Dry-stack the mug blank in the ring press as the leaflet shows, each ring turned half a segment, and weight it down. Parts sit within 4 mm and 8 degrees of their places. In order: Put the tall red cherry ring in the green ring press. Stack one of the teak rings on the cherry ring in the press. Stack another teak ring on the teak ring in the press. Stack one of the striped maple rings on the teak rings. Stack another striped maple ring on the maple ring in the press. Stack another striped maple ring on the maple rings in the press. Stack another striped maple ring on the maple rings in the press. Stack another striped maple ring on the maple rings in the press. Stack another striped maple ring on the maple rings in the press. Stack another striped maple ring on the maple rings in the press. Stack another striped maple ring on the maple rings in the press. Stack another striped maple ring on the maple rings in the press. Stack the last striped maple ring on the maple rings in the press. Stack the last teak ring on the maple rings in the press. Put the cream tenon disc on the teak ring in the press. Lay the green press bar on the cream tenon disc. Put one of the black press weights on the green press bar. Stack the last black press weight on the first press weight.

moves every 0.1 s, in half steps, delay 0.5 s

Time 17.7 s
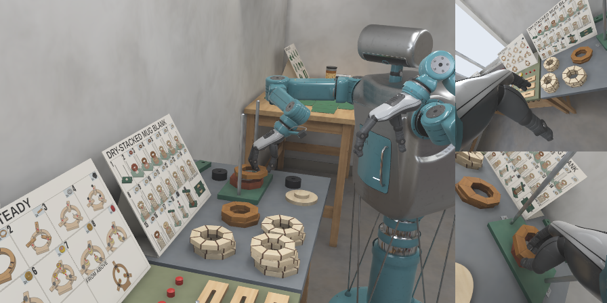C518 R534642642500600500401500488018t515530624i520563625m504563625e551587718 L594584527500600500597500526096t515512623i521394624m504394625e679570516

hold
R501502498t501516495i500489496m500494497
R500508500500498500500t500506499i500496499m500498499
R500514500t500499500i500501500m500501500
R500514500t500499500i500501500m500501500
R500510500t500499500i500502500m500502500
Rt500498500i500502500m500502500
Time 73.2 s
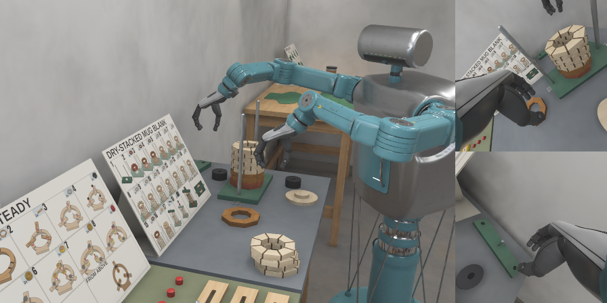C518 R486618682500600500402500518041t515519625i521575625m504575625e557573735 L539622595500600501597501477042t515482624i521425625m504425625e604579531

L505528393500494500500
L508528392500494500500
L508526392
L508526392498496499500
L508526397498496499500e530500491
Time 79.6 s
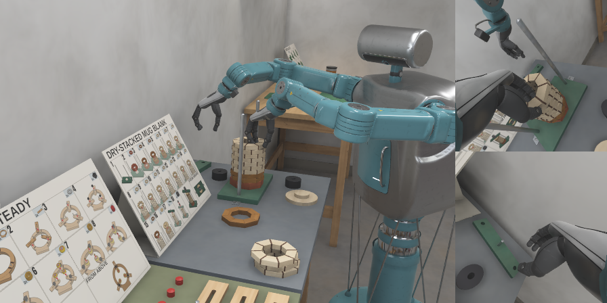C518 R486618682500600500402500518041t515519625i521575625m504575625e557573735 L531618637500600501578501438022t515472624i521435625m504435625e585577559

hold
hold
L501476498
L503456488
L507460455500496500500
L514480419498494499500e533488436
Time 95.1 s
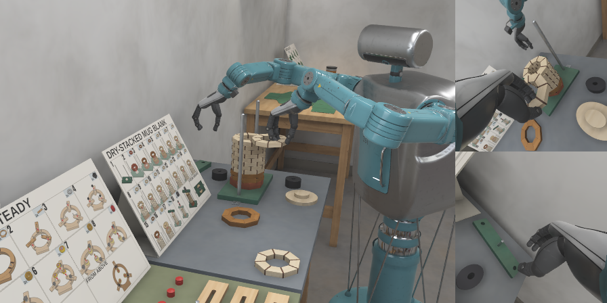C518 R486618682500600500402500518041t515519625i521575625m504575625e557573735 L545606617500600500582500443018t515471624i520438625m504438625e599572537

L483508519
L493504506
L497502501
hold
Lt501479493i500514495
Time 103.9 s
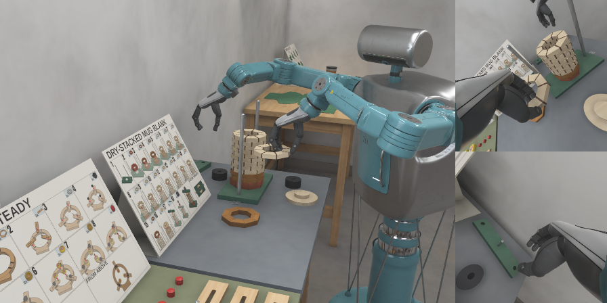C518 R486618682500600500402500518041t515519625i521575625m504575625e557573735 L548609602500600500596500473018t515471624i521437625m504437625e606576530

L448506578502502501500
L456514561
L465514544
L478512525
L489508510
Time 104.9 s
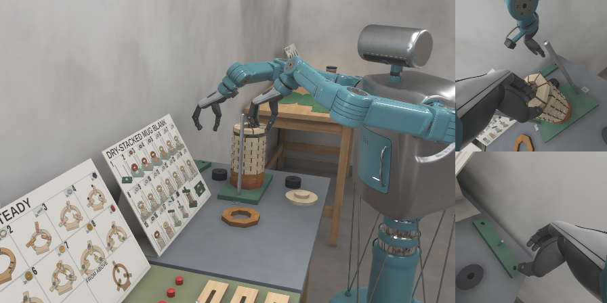C518 R486618682500600500402500518041t515519625i521575625m504575625e557573735 L532604641500600500596500471018t515471624i521437625m504437625e584568567

L500510500t500495499i500503499m500502499
L500516500t500501500i500499500m500499500
L500516500t500501500i500498500m500499500
L500510500t500501500i500498500m500498500e501498498
Lt500502500i500498500m500498500
L500502500t500505500i500494500m500494500
L500502500t500509500i500490500m500490500
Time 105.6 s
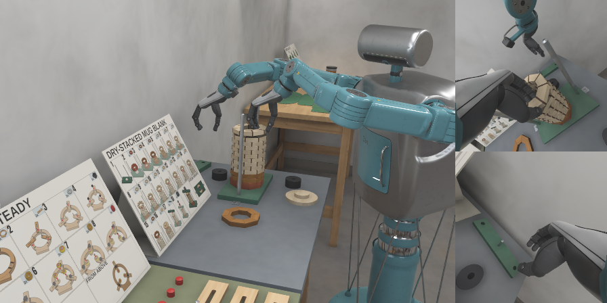C518 R486618682500600500402500518041t515519625i521575625m504575625e557573735 L532605641500600501596500471019t515471624i521437625m504437626e584569567

Lt500507500
hold
hold
hold
L500476500
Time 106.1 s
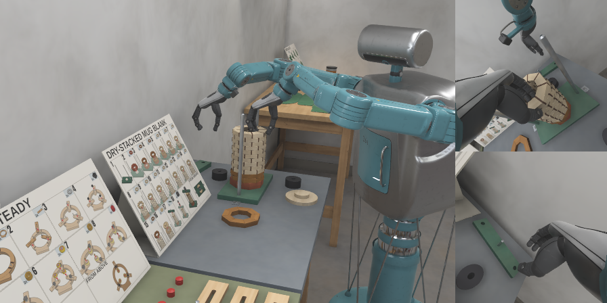C518 R486618682500600500402500518041t515519625i521575625m504575625e557573735 L532608641500600501596500471030t515476624i521431626m504431626e584570566

L502454495
L510448467
L519462436
L523494414500498500500
L521528407498496499500e534518417
L509556410498496499500e534534423
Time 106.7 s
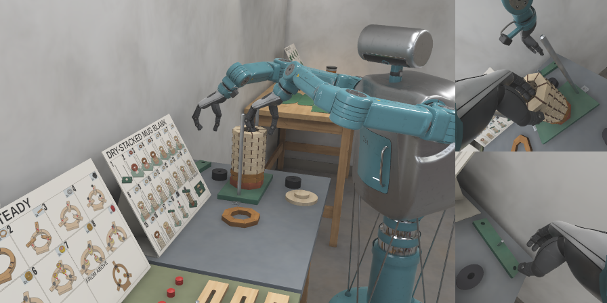C518 R486618682500600500402500518041t515519625i521575625m504575625e557573735 L532606641500600501596500471042t515482624i521425626m504425626e584569567

L497570418e535540430
L487580425501496498500
L480584430
L476586435500496500500
L475588439500496500500
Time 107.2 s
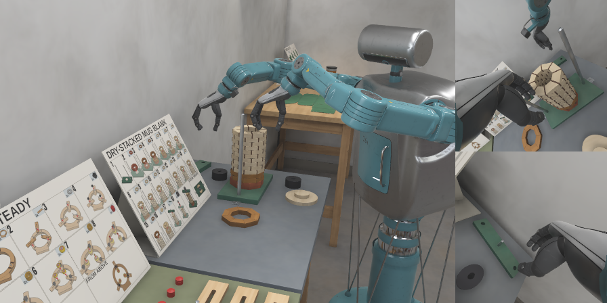C518 R486618682500600500402500518041t515519625i521575625m504575625e557573735 L536601624499600500596501473042t515482624i521425626m504425626e590568552

L475586437500496500500
L474584434
L477580433499496502500e525532478
L482574435
L487558444
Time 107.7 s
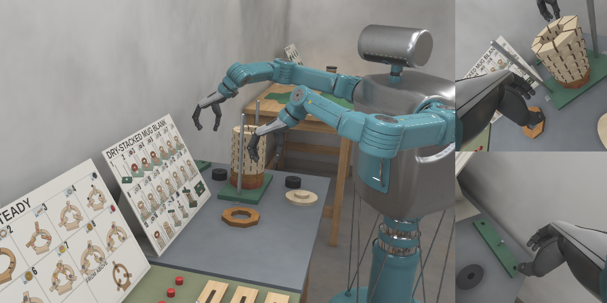C518 R486618682500600500402500518041t515519625i521575625m504575625e557573735 L533622605500600501597500476042t515482624i521425626m504425626e598581538

L493546457
L495528476
L498514490
L499506497
hold
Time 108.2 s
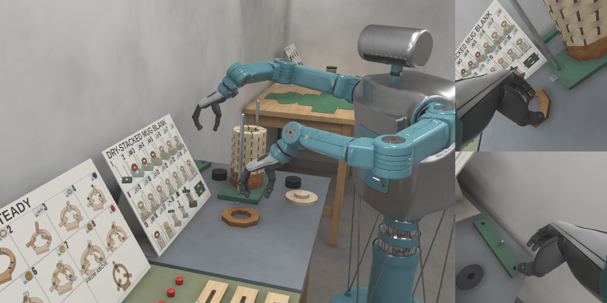C518 R486618682500600500402500518041t515519625i521575625m504575625e557573735 L527644588500600500598500479042t515482624i521425626m504425626e604591532

hold
hold
L500516500500498500500t501494500i500506500m500507499
L500530500t501489500i500512500m500512499
L500530500t500488500i500513500m500513500
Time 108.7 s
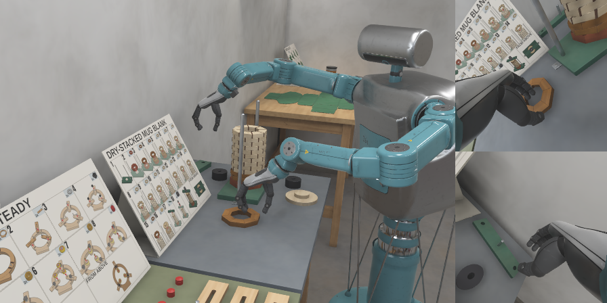C518 R486618682500600500402500518041t515519625i521575625m504575625e557573735 L526651581499600500598501479042t515482624i521425626m504425626e606595530

L500520500t500490500i500506500m500505500
L500510500t500502500i500505500m500504500
Lt501491497i500507497m500503498
Lt502481493i499513495m500506497
Lt503473490i499516493m500507496
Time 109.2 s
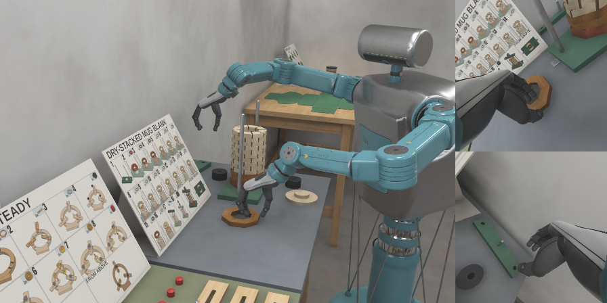C518 R486618682500600500402500518041t515519625i521575625m504575625e557573735 L526655581500600500598500480026t515475624i521433626m504433625e606596531

Lt503473490i499516494
Li499517494m501508497
hold
L500492500
L500480500
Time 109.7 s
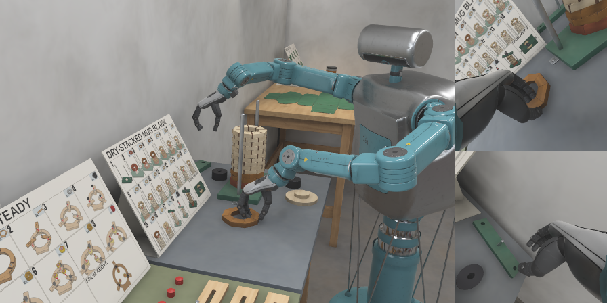C518 R486618682500600500402500518041t515519625i521575625m504575625e557573735 L526657581499600500598501480018t515471624i521438625m504437624e606598531

L502458501500502500500
L505434502500506500500t502476492
L510416507500508500500e502454490
L518404514500512500500
L527402518500514500500t503477492i499516494m500508497
L537404525500516500500
L545408533499518497500t503478492
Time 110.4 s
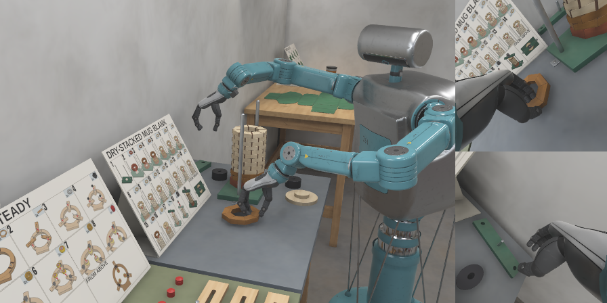C518 R486618682500600500402500518041t515519625i521575625m504575625e557573735 L526654581500600500598500479018t515470624i521438625m505437625e606596530

L548414539499520497500
L548420550500520500500e502458501
L546426560500518500500e491458511
L538432572501518498500e480460522
L530440581501518498500
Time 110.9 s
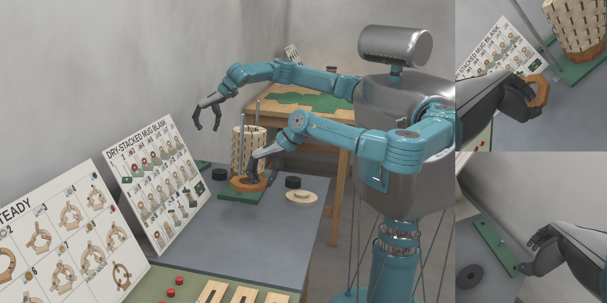C518 R486618682500600500402500518041t515519625i521575625m504575625e557573735 L532628585499600500595501468018t515471624i520438625m504437625e608584527

L514448587500518500500
L496456592500518500500
L474462594500516500500
L458468591502512501500
L447480586502510501500e453480582
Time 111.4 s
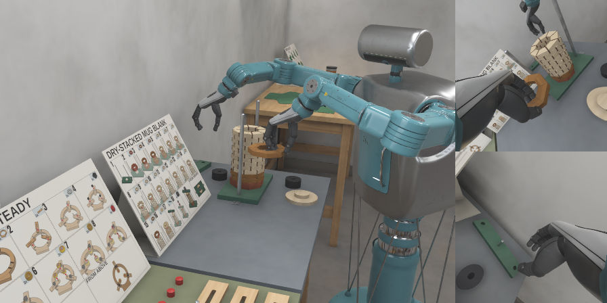C518 R486618682500600500402500518041t515519625i521575625m504575625e557573735 L544607599500600500588500452018t515471624i520438625m504437625e607574529

L444494578
L451510562
L465528539
L480532520
L492522508
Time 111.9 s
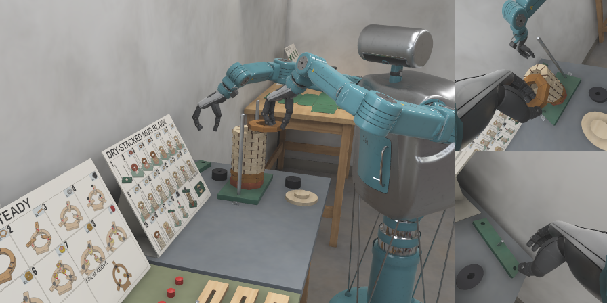C518 R486618682500600500402500518041t515519625i521575625m504575625e557573735 L541596623500600500580500440018t515471624i520438625m504437625e593567547

L497510501
hold
hold
hold
L502508501500502500500t501483495i500512496m500505498
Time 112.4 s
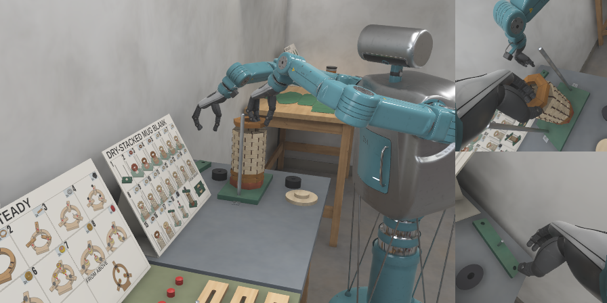C518 R486618682500600500402500518041t515519625i521575625m504575625e557573735 L531599637500600500578500438018t515471624i520438625m504437625e586567561

L504516500500504500500t500494499i500504499m500502500
L503516499500504500500t500501500i500499500m500499500
L500510500t500501500i500499500m500499500
L500506500t500501500i500498500m500498500
Lt500502500i500498500m500498500
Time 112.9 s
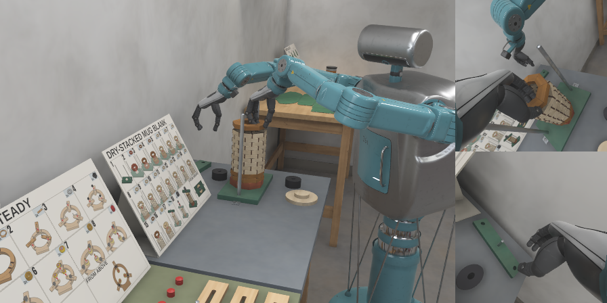C518 R486618682500600500402500518041t515519625i521575625m504575625e557573735 L530601638500600500579500438018t515471624i520438625m504437625e586568561

Lt500505500i500493500m500494500
Lt500511500i500489500m500489500
Lt500514500i500485500m500485500
Lt500512500i500487500m500486500
hold
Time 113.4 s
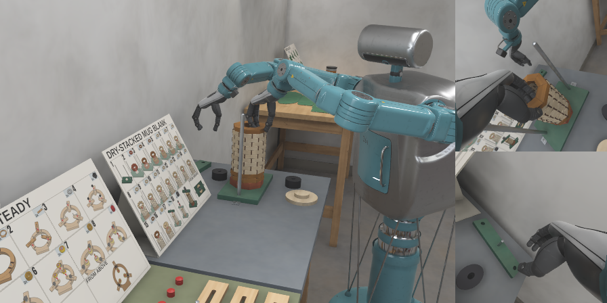C518 R486618682500600500402500518041t515519625i521575625m504575625e557573735 L531604638500600500577500436023t515473624i521435625m504435625e586570561

hold
Lm500499500
R498500504 L500494500
R496500518 L502474501
R491500535 L512456497
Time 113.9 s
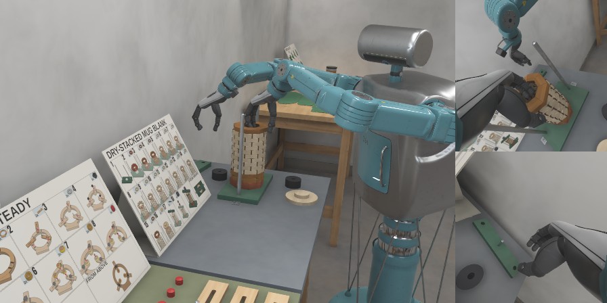C518 R486618682500600500402500518041t515519625i521575625m504575625e557573735 L531604638500600500577500436055t515488624i521418626m504418625e586570560

R487500549 L546462485500498500500
R487500553 L578482471500496500500e528482447
R489500545 L595510463500494500500e536490433
R492500534 L598530462501494498500
R495500522 L595548463499494497500
R496500509 L587564466499492497500
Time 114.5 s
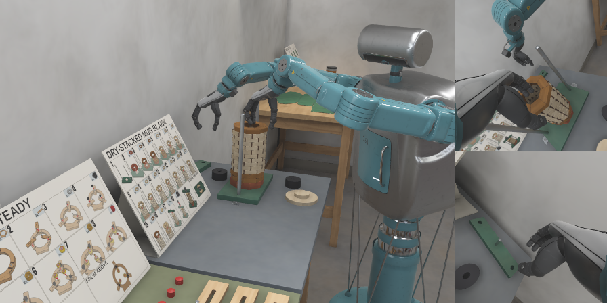C518 R485618686500600500402500518041t515519625i521575625m504575625e558573737 L532599637500600500577500436059t515490624i521416626m504416625e586567561

L567582477499492497500
R500500500 L546598485501492498500
L526608492501492498500e501556487
L515612496500494500500e498560495
L507610499500496500500
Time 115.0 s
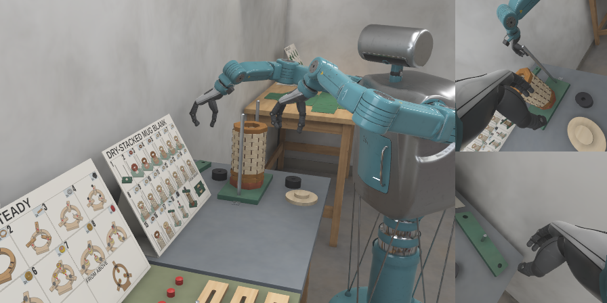C518 R482618696500600500402500518041t515519625i521575625m504575625e561574742 L552601630499600501580501440059t515490624i521416626m504416625e595567545

L504602500500496500500
L503584499500496500500
L502562501
L500538500
L500520500
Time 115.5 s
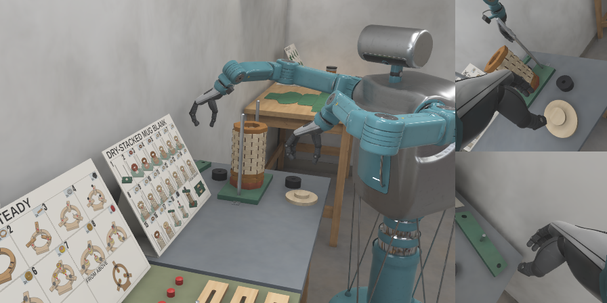C518 R482618697500600500402500518041t515519625i521575625m504575625e561574742 L566628625500600501584501446059t515490624i521416626m504416625e597580538

hold
hold
L500502500t500499500
L501514498t500494500i500505500m500505500
L502528496e502510501
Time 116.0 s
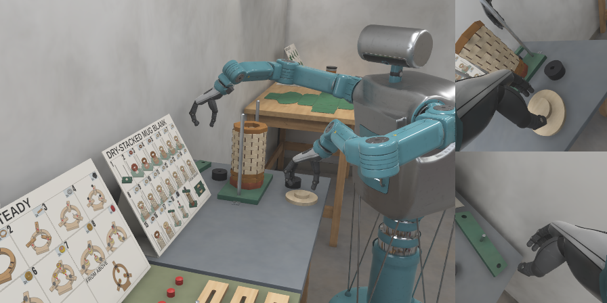C518 R482618697500600500402500518041t515519625i521575625m504575625e561574742 L567648625500600500586501448059t515490624i521416626m504416625e597594539

L501528498t500495500i500505500m500505500
L500518500t500496500i500505500m500505500
L500510500t500496500i500505500m500505500
Lt500501500i500505500m500505500
Lt500497500i500503500m500501500
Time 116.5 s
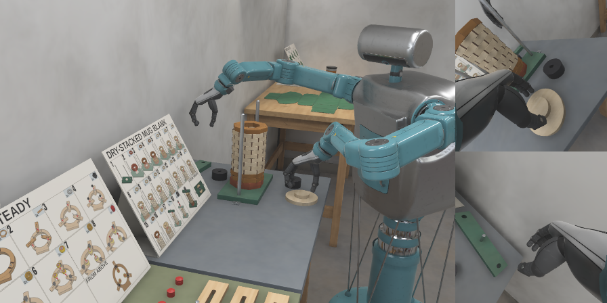C518 R482618697500600500402500518041t515519625i521575625m504575625e561574742 L567650625499600500586501448057t515489624i521417626m504417625e598595539

Lt501487498i500507499m500503499
Lt502477495i500512497m500505498
Lt502476495i500514497m500507498
Lt501475494i500516496m500509498
hold
hold
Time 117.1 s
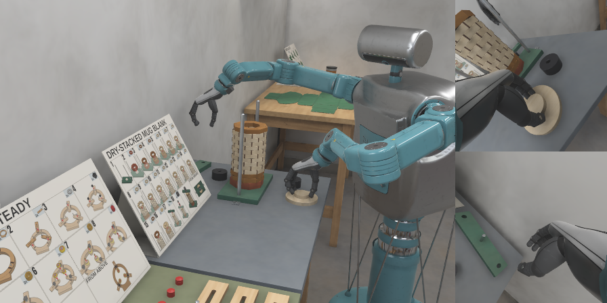C518 R482618697500600500402500518041t515519625i521575625m504575625e561574742 L567654624499600500586501448045t515485624i521425626m504424625e598597539

L500486500
L500470500
L496446498
L493426497
L488408493
L481402487e504428495
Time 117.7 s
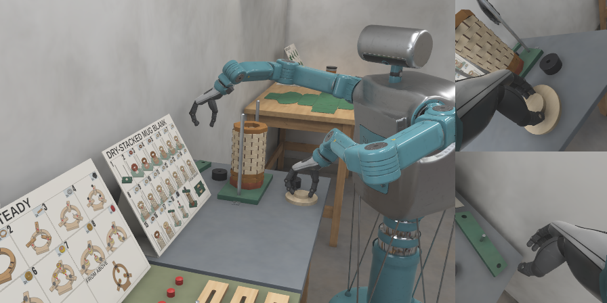C518 R482618697500600500402500518041t515519625i521575625m504575625e561574742 L567654624500600500586500448042t515482624i522426625m504425625e598597539

L472400483
L464402482
L455404487t503476495i498516497
L450406493
L450408504
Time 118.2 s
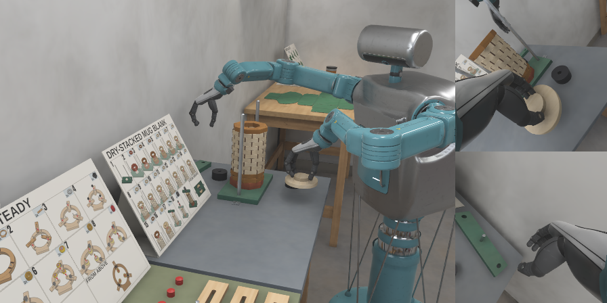C518 R482618697500600500402500518041t515519625i521575625m504575625e561574742 L565636623499600501586501448042t515482624i522426625m504425625e598587538

L449410512
L445412520e477454547
L442416527e476452555
L439424539
L435434548
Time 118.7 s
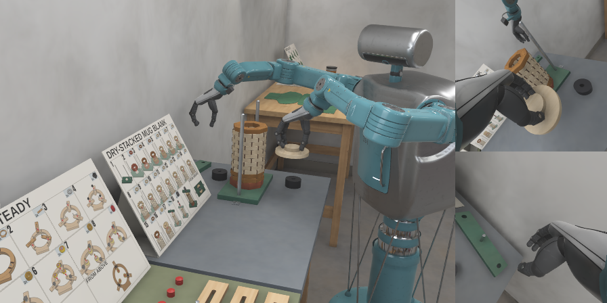C518 R482618697500600500402500518041t515519625i521575625m504575625e561574742 L554610620500600501586501448042t515482624i521426626m504425625e599572537

L432452560
L432472566
L440506563
L450536554
L468552534
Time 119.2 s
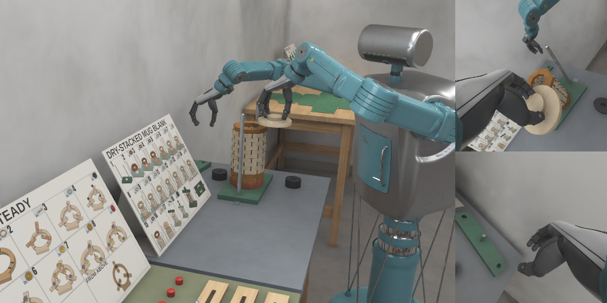C518 R482618697500600500402500518041t515519625i521575625m504575625e561574742 L541590626500600501586500448042t515482624i520426626m503425625e593560550

L485550515e492516509
L497536503e498508495
L498516499e497508497
L500506500500500500500e497504501
hold
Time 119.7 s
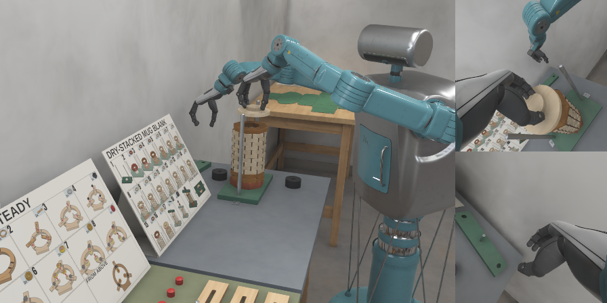C518 R482618697500600500402500518041t515519625i521575625m504575625e561574742 L524588643500600500585500448042t515482624i520426626m503425625e585559572

hold
Lt501476494m501508498
hold
L498506499t500487498i500508498m501504499
L500514500t501500500i500501500m499500500
